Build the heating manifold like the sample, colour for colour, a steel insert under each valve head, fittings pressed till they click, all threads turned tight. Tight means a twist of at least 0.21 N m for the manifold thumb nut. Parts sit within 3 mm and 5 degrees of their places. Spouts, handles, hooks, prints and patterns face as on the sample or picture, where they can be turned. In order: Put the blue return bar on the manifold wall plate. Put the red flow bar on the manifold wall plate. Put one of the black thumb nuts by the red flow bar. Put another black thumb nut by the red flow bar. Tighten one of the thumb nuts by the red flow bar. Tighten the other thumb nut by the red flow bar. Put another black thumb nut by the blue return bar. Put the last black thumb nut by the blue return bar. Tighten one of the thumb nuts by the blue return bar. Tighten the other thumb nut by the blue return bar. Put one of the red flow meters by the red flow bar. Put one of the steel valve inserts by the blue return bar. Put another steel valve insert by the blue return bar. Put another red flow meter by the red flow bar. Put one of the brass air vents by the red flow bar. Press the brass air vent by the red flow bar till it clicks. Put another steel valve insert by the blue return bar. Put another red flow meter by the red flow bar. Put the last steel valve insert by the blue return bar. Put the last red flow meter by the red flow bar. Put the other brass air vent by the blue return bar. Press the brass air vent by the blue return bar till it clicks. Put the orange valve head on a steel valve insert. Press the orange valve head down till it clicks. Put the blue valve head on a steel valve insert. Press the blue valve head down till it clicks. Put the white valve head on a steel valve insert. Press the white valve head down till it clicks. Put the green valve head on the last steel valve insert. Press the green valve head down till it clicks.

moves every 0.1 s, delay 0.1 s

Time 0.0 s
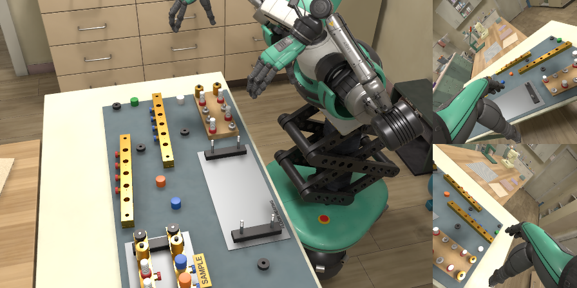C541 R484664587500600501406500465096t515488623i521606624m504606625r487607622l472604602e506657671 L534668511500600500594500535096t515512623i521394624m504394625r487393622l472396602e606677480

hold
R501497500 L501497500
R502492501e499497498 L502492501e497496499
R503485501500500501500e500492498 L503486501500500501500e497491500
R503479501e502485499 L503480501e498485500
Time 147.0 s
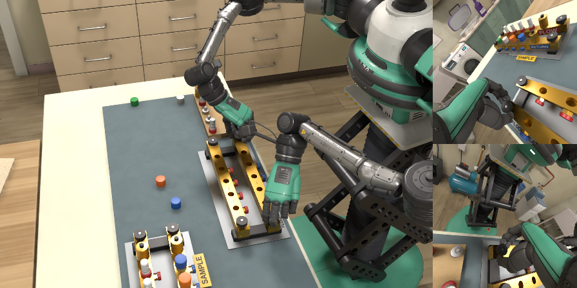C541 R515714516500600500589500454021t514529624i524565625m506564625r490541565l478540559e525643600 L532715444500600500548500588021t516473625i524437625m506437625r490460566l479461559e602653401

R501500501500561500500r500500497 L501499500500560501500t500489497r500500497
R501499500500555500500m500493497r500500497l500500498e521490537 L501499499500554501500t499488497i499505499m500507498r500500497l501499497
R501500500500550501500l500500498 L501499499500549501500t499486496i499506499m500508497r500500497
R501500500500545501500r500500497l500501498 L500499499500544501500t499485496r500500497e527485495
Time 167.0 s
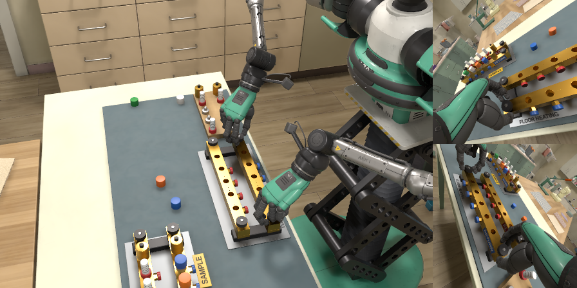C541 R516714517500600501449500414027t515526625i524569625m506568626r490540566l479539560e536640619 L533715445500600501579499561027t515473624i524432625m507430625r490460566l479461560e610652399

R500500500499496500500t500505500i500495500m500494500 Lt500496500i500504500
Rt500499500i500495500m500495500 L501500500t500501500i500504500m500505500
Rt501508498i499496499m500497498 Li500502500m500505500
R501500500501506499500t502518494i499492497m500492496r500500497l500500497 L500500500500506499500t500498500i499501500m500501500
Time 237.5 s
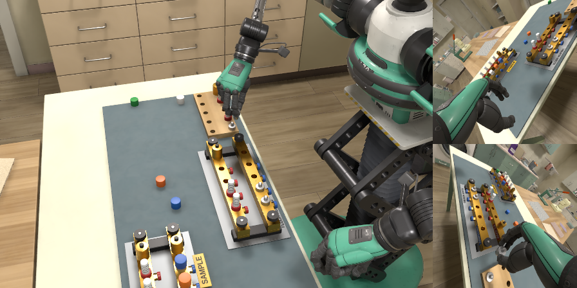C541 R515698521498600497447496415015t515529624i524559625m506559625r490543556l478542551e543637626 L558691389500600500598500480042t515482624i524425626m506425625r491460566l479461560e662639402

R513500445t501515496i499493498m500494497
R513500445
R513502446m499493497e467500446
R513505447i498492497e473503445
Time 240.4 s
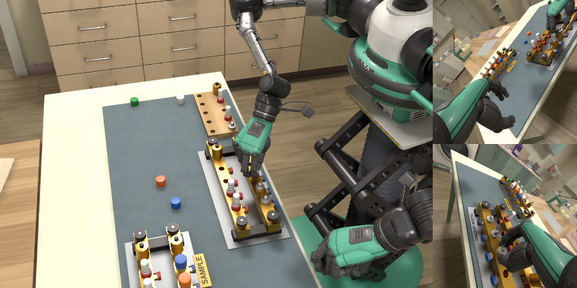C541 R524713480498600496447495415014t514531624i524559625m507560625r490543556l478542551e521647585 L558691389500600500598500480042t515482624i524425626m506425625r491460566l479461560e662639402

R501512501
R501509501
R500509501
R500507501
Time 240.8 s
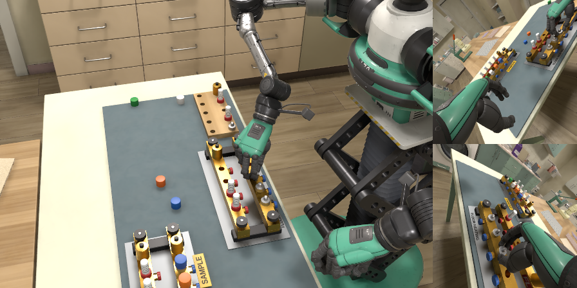C541 R524715480497600496447495415013t514531624i524559625m506560625r490543556l478542551e521646584 L558691389500600500598500480042t515482624i524425626m506425625r491460566l479461560e662639402

R500504501
R500502501t502514496i499493498m499493497
R501500501t499500500i500499500m500499500
Rt500499500i500501500m500501500
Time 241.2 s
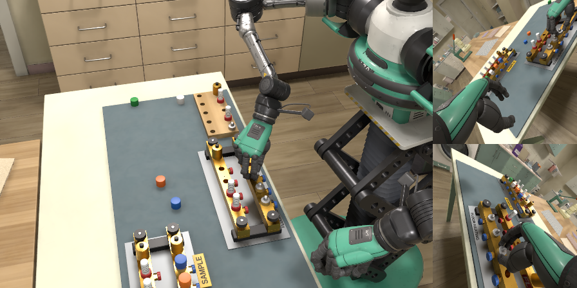C541 R524714480498600496447496415016t514530624i525560626m506561626r490543556l478542551e521646584 L558691389500600500598500480042t515482624i524425626m506425625r491460566l479461560e662639402

R500500501t500498500i499502500m500502500
Rt500498500m500502500
Rt500498500i500502500m500502500
R500500500t501495500i500508499m500508499r500498503l501498502
Rt501496500i500509499m500508499r500497504l500499502
Rm500505500r500498506l501498506
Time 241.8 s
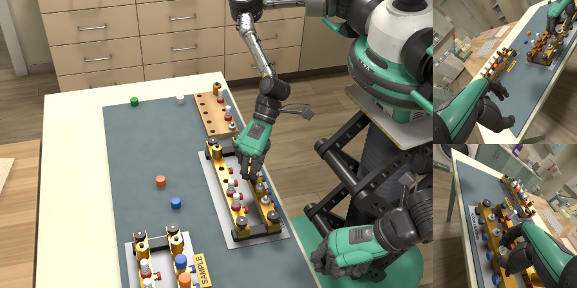C541 R524714480498600496447496415025t514526624i524566625m506567625r490542558l478541552e521646585 L558691389500600500598500480042t515482624i524425626m506425625r491460566l479461560e662639402

Ri500502500l500500504
R500495500l500499502
R500488500r500500502l500500502
R499482506500498500500t500498501i500501501m500502500r500500502
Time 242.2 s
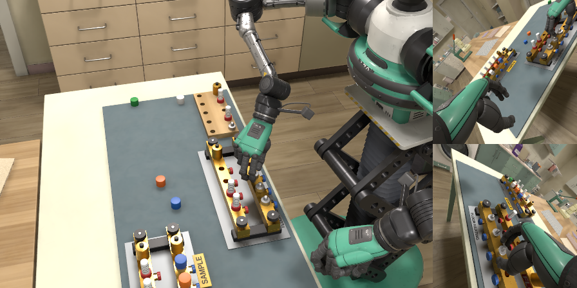C541 R524712480498600496447496415031t514524624i524570625m506570625r490540563l478540556e520645585 L558691389500600500598500480042t515482624i524425626m506425625r491460566l479461560e662639402

R497480516500496500500r500500502
R493482530500494500500r500500502l500500502
R490488543501492500500t501500500r500500502e514484548
R488494552501490499500e521485554
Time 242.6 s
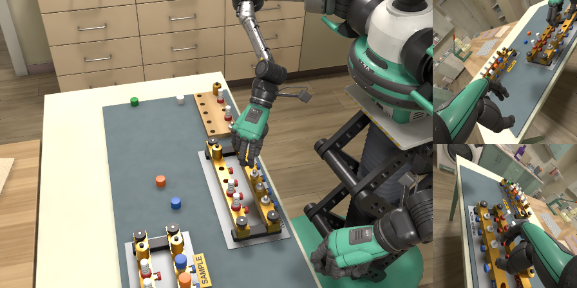C541 R522706491498600496454496411034t515522625i524571626m506572625r490540565l478540559e524640598 L558691389500600501598500480042t515482624i524425626m506425625r491460566l479461560e662639402

R488497555501489499500l501499501
R488499555501489499500
R488499555501489499500
R488499555501488499500
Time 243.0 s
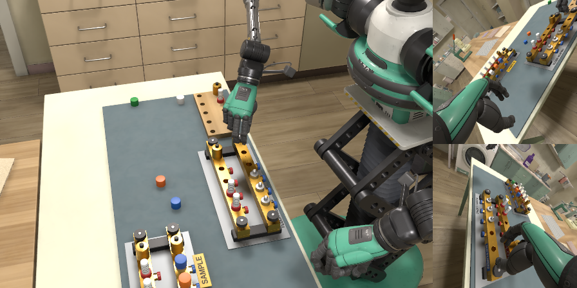C541 R517705513499600497468496405034t515522625i524571626m506572625r490540566l479539560e536637619 L558691389500600500598500480042t515482624i524425626m506425625r491460566l479461560e662639402

R488499555501488499500
R488499555501488499500
R488499555501488499500
R488502553500489499500
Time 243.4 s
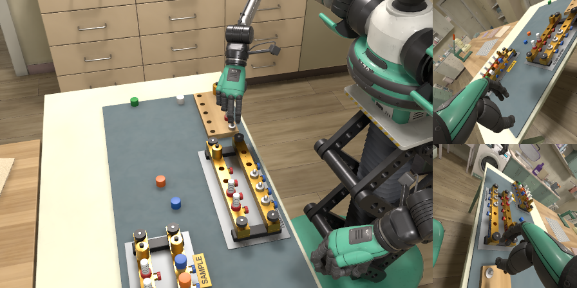C541 R513704532499600497481497402034t515522625i524571626m506572625r490540566l479539560e548638631 L558691389500600500598500480042t515482624i524425626m506425625r491460566l479461560e662639402

R489506549501490499500
R491513539501491499500
R494520524501493500500
R497524512501495500500
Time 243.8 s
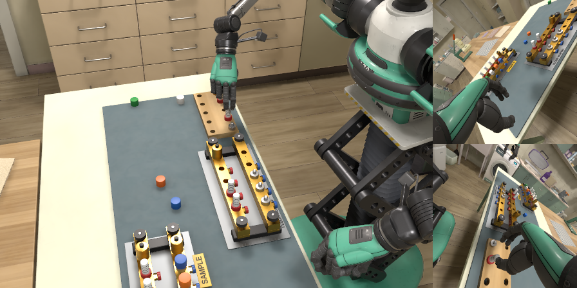C541 R509709551500600497495497400034t515522625i524571626m506572625r490540566l479539560e560640637 L558691389500600500598500480042t515482624i524425626m506425625r491460566l479461560e662639402

R499521504
R500513501
R501506500500500500500
hold
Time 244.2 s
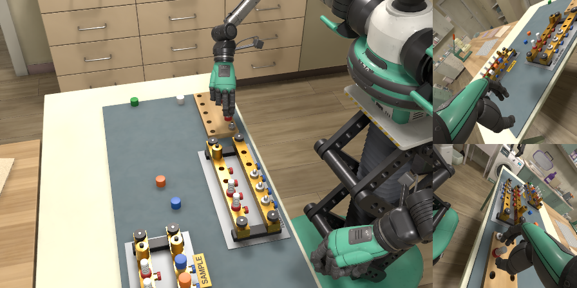C541 R508715552500600498497498400034t515522625i524571626m506572625r490540566l479539560e558640637 L558691389500600500598500480042t515482624i524425626m506425625r491460566l479461560e662639402

R500500500
hold
Rt500503500i500496500m500497500
R499503499t500505499i499497499m500498499l500500499
R499506498t500509498i499495499m500496499r500500498l500500498
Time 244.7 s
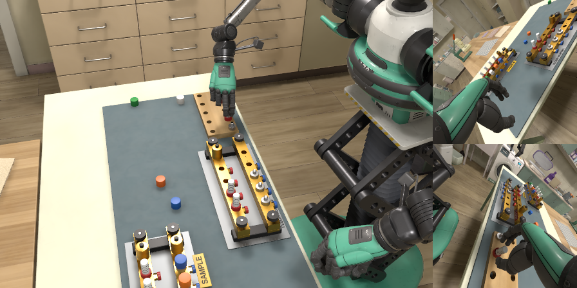C541 R508715551500600498497498400030t515525625i524569626m506570625r490540566l479539560e558640636 L558691389500600500598500480042t515482624i524425626m506425625r491460566l479461560e662639402

R499509499t500502500i500498500m500499500r500499500l500501500
R499508499t500504500i500497500m500498500r500500499l500500499
R500506500t500498501i500499501m500499501r500500501l500500501
Rt500503500i500495500m500496500
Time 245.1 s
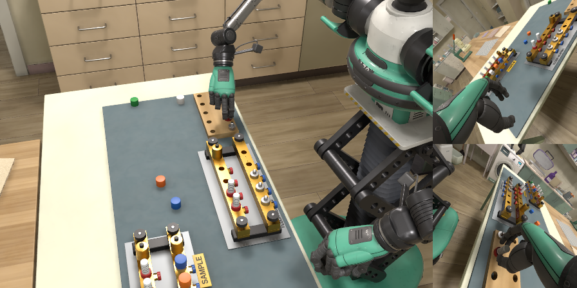C541 R508719551500600498497498400022t515529624i523566625m506568625r490540565l479539559e556641636 L558691389500600500598500480042t515482624i524425626m506425625r491460566l479461560e662639402

Rt500503500i500495500m500496500
Rt500504500i500494500m500495500
Rt500503500i500494500m500495500
Rt500503500i500494500m500495500
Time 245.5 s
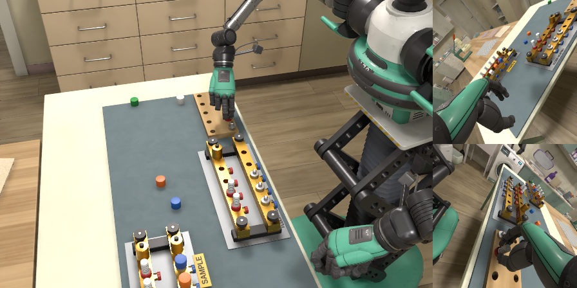C541 R508719551500600498497498400014t515532624i524559626m506562625r490540566l479539560e556641636 L558691389500600500598500480042t515482624i524425626m506425625r491460566l479461560e662639402

Rt500504500i500494500m500495500
Rt500499500i500499499m500495500
Rm500495500
Rt500503499i499496499m500499500
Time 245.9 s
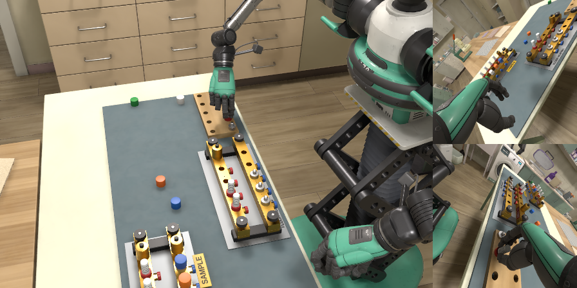C541 R508719551500600498497498400011t515532625i524557626m506558626r490540566l479539560e556641636 L558691389500600500598500480042t515482624i524425626m506425625r491460566l479461560e662639402

Rt501510498i499493499m500499499r500500499l500500499
R500497500t501515496i499492498m500497498r500500497l501500497
R500491500
R500484499i498492497m500495497r500500497
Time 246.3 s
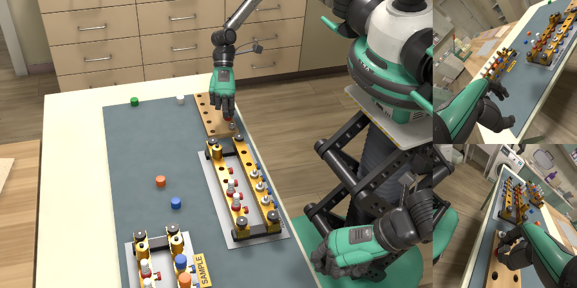C541 R508717551500600497497497400008t514534624i525555626m506557625r490540564l479539557e557641636 L558691389500600500598500480042t515482624i524425626m506425625r491460566l479461560e662639402

R500477496500501500500r500500497l501500497
R499475487500503500500
R499476474500505500500t502513496i498491497r500500497
R499480461500507500500r500500497l500500498e478493488
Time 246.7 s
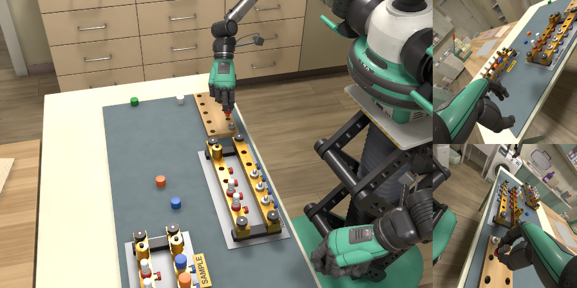C541 R508708546500600498493498400008t514534624i524555626m507557625r490540561l480539555e556640636 L558691389500600500598500480042t515482624i524425626m506425625r491460566l479461560e662639402

R498482451500509500500l500500498e470489481
R497484448500510500500t503514496r500501497l500501498
R499487446500510500500t503515495m499494497
R499487446500511501500t503517494i497490496m499493497l500501499
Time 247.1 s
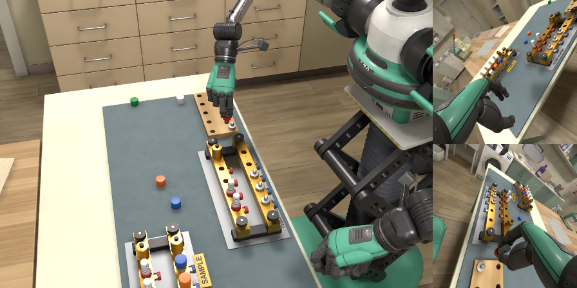C541 R507702526500600498481498402008t514534624i525555626m506557625r491540557l479540552e543636626 L558691389500600500598500480042t515482624i524425626m506425625r491460566l479461560e662639402

R499487446500512501500r499501499l500501499
R498488446499512501500t503516495i497489496
R498490446499512500500r499502499l500501499e471489456
R498492446499511500500e473491450
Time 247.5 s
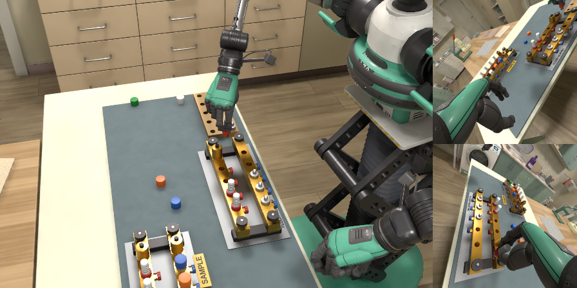C541 R507697504499600498466498406007t514534624i524555626m506557625r490541556l479541551e530632610 L558691389500600500598500480042t515482624i524425626m506425625r491460566l479461560e662639402

R498494445500511501500e476492448
R499499448500510501500e481497450
R499502454499509501500e486501453
R499510464499508500500
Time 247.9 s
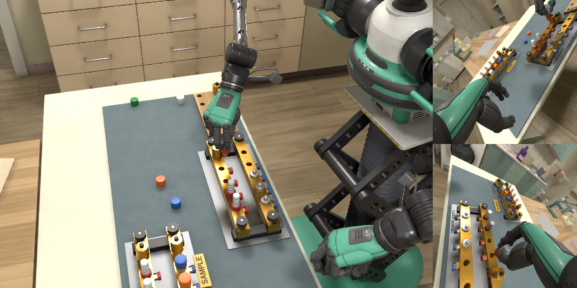C541 R506696483499600498454498411007t514534624i524555626m506557625r490542556l478541551e522629589 L558691389500600500598500480042t515482624i524425626m506425625r491460566l479461560e662638402

R500520475500507500500
R499521484500505500500
R499519493
R499513499t504517495m500494498
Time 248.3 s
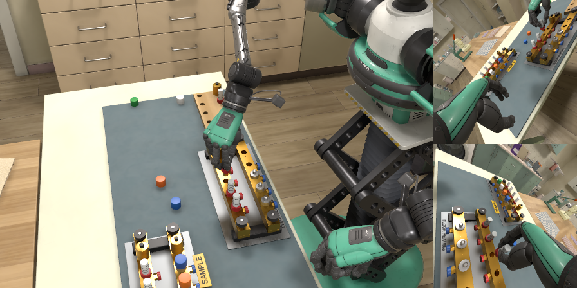C541 R506704475499600498448498415007t514534624i524555626m506557625r490542556l478541551e519634580 L558691389500600500598500480042t515482624i524425626m506425625r491460566l479461560e662639402

R500506501
hold
R500500501500501500500
Ri497488495
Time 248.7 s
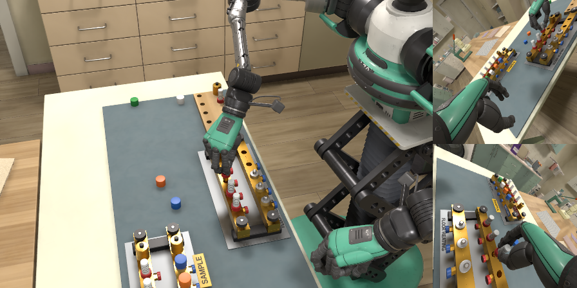C541 R506706476499600498448498415007t515534625i524555626m506557625r490542556l478541551e519635580 L558691389500600500598500480042t515482624i524425626m506425625r491460566l479461560e662639402

hold
R500499500499500500500
R500499501497500499500
R501500502496500498500
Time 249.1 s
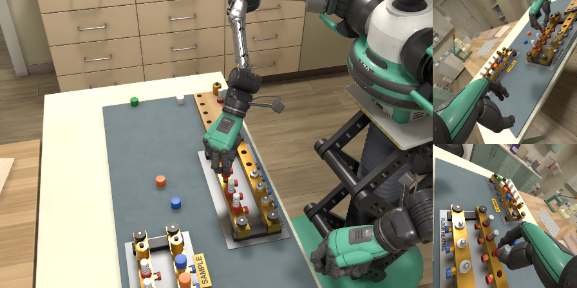C541 R506706476499600497447497415007t515534625i525555626m506557625r490542556l478541551e519635581 L558691389500600500598500480042t515482624i524425626m506425625r491460566l479461560e662639402

R501502501497500498500
R501503500
R500504500
R500505500
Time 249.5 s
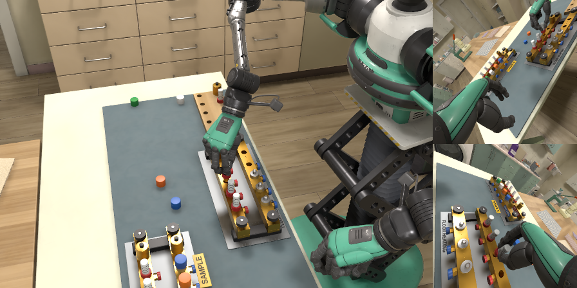C541 R506707476501600494447496415007t515534625i525555626m506557625r490542556l478541551e520637582 L558691389500600500598500480042t515482624i524425626m506425625r491460566l479461560e662639402

R500506500
R500506500
hold
hold
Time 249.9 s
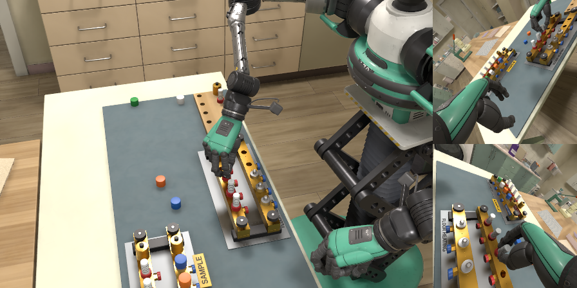C541 R506709476501600494447496415007t515534625i525555626m506557625r490542556l478541551e520638582 L558691389500600500598500480042t515482624i524425626m506425625r491460566l479461560e662639402

hold
R500503501
R500507501e500500499
R500510501
R501510500t505516495i496487495
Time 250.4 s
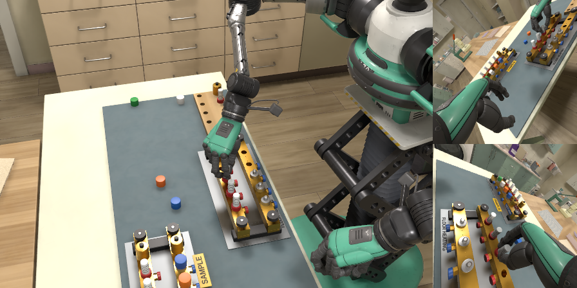C541 R506710476501600494447496415007t515534625i525555626m506557625r490542556l478541551e520638581 L558691389500600500598500480042t515482624i524425626m506425625r491460566l479461560e662639402

R501511500
R501514500
R500516501m500496498
R501517501t502517494i498491496m500494497
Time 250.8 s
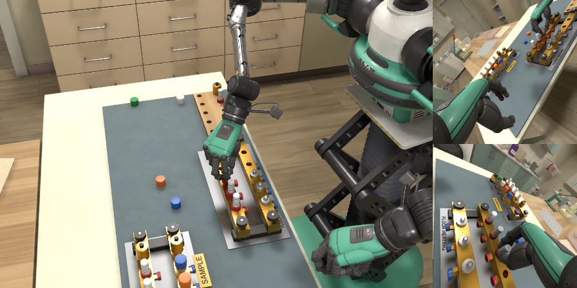C541 R506712476500600493447494415007t515533625i523554626m506556624r490542556l478541551e520639581 L558691389500600500598500480042t515482624i524425626m506425625r491460566l479461560e662639402

hold
R501515502
R501509502
R501503502
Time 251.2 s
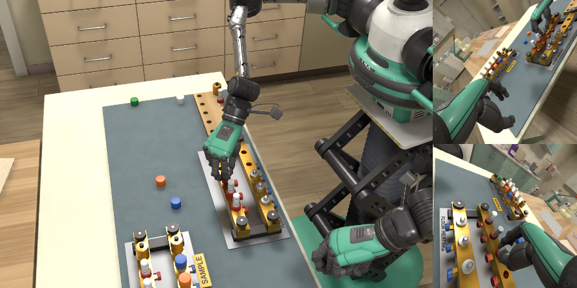C541 R506712475500600493447494415007t515533624i523554625m506556623r490542556l478541551e520639581 L558691389500600500598500480042t515482624i524425626m506425625r491460566l479461560e662639402

R501502501
R501502501
hold
hold
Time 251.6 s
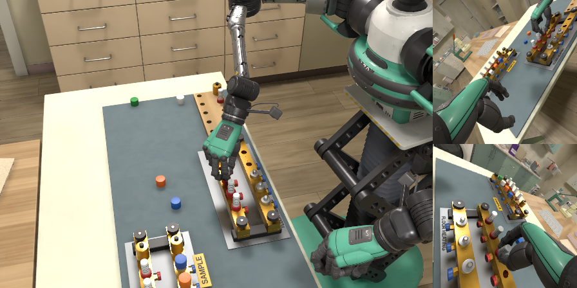C541 R506712476501600494447495415007t515533624i523555625m506556624r490542556l478541551e519639581 L558691389500600500598500480042t515482624i524425626m506425625r491460566l479461560e662639402

hold
R501499501t501514496i499492497m499495498
R501497501t501512497i499493498m500496499
R500496501t501510497i499494498
Rt501509498m500496499
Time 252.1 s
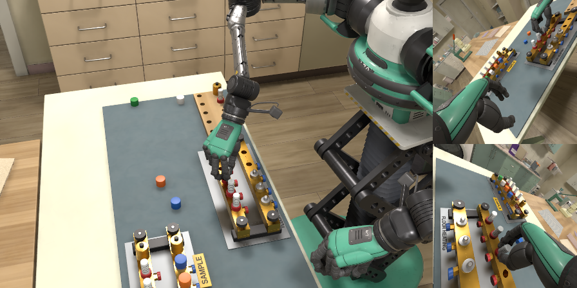C541 R506711476501600494447496415008t515533625i525555626m506557625r490542556l478541551e520639581 L558691389500600500598500480042t515482624i524425626m506425625r491460566l479461560e662639402

Rt500508498m500496498
Ri498494498l500500501
R501498500t500508498r500500501
Rt500504499i499497499m500498499
R501499501t500501500i501500500m499500500r500500499l500500499
Rt500499500i500501500m500501500r500500499
Rt500498500i500502500m500502500
R500495500t500498500i499502500m500502500
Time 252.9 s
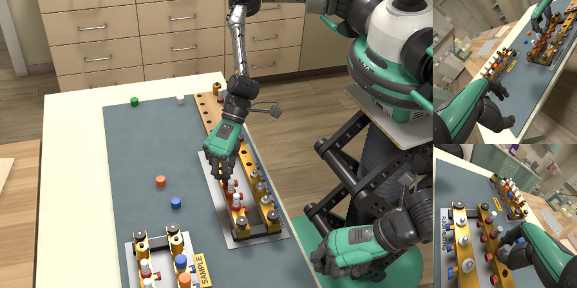C541 R506711476501600494447495415011t515532625i525557626m506559626r490542556l478542551e520639581 L558691389500600500598500480042t515482624i524425626m506425625r491460566l479461560e662639402

R500488500t500497500i500502500m500503500
R500478502500498500500t500496500i500505500m500504500r500500501l501500501e500485503
R500469505500496500500t500492499i500511499m500509500r500500503
R501466511500494500500t500489499i499514499m500512500r500499503l500499504
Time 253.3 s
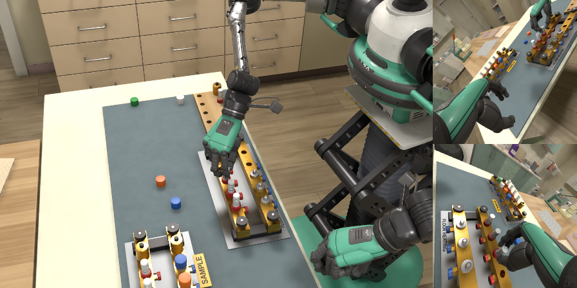C541 R506705476501600494448495414019t515528625i525561626m506563625r490542556l478541551e520634583 L558692389500600500598500480042t515482624i524425626m506425625r491460566l479461560e662640402

R501470518500493500500t500493500r500498507l501498506
R502484529501493500500r500500504
R503496539501492500500r500500503l500500503e512496539
R504507547500490500500r500500502l500500502e516501544
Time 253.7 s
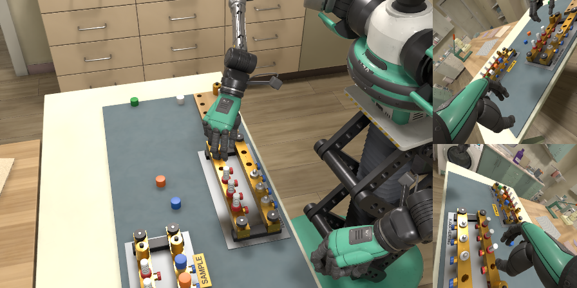C541 R507695483501600494455495411038t515520625i524573625m506573626r490541562l479540556e522630591 L558691389500600500598500480042t515482624i524425626m506425625r491460566l479461560e662639402

R504512551500489501500r500499503
R505516554501489500500r500499503l501499502
R505515554501488500500
R505515554501488500500
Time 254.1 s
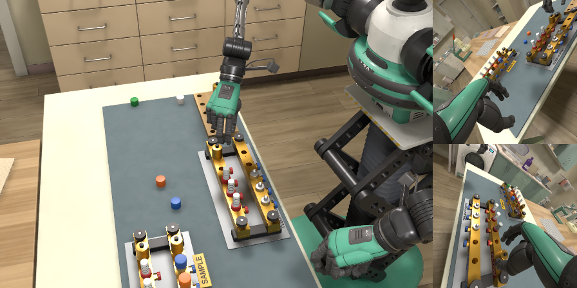C541 R508700506500600495470495405039t515520625i524573625m506574626r490540566l479539559e533633614 L558691389500600500598500479042t515482624i524425626m506425625r491460566l479461560e662639402

R505515554501488500500
R504515553501488500500
R504517552501489500500
R504520546501490500500
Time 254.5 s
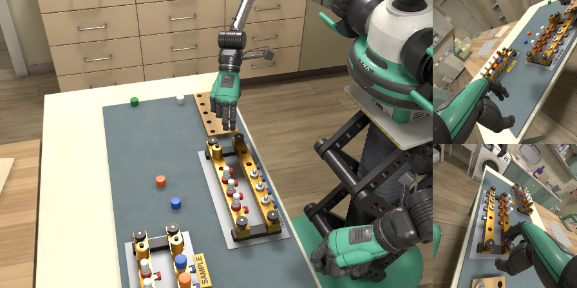C541 R510705524500600495484495401039t515520625i524573625m506574626r490540566l479539559e543637626 L558691389500600500598500480042t515482624i524425626m506425625r491460566l479461560e662639402

R503524535500492500500
R502524522500494500500
R501521510501496500500
R500514502
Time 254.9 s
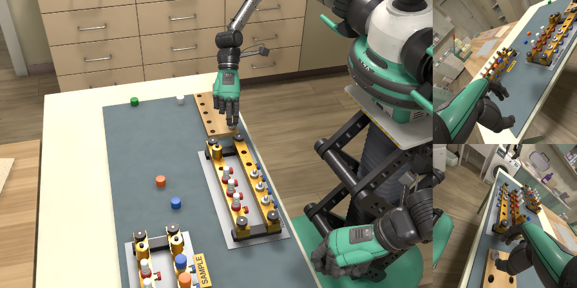C541 R511715540500600495496495400039t515520625i524573625m506574626r490540566l479539559e551640633 L558691389500600500598500480042t515482624i524425626m506425625r491460566l479461560e662639402

hold
hold
hold
R500503500t500504500i500498500m500497500
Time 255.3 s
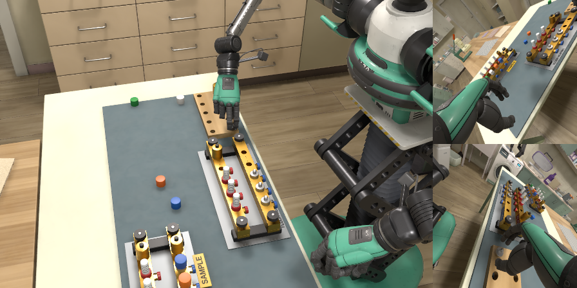C541 R511718540500600496497496400039t515520625i524573625m506574626r490540566l479539559e551641632 L558691389500600500598500480042t515482624i524425626m506425625r491460566l479461560e662639402

R499507500t500505499i500499500m500498499
R499509500t500509498i500496500m500496499r500500498l500501499
R500508500t500504500i500496500m500496500r500501500l500500501
R501505500t500503500i500495500m500496500r500500501l500500501
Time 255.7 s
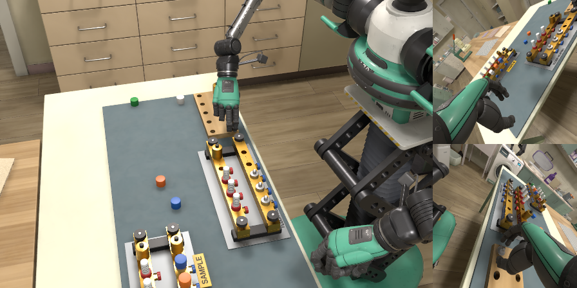C541 R511721540500600496497496400028t515527624i524570625m506570625r490540565l479539559e550641631 L558691389500600500598500480042t515482624i524425626m506425625r491460566l479461560e662639402

R501503500t500501501i500495500m500496501r500500501l500500501
R500501500t500503500i500495500m500495500
Rt500504500i500495500m500495500
Rt500505500i500495500m500495500
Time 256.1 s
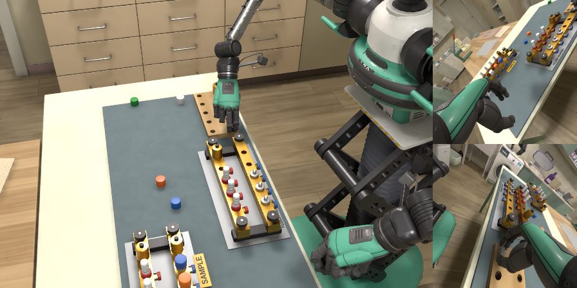C541 R511722540500600496497496400020t515529624i524564625m506564625r490540566l478539560e549641631 L558691389500600500598500480042t515482624i524425626m506425625r491460566l479461560e662639402

Ri500495500m500495500
Rt499500500i500495500m500499500
Rt500505498i500498499m500498499
Rt501511497i499497499m500496498r500500497l501500498
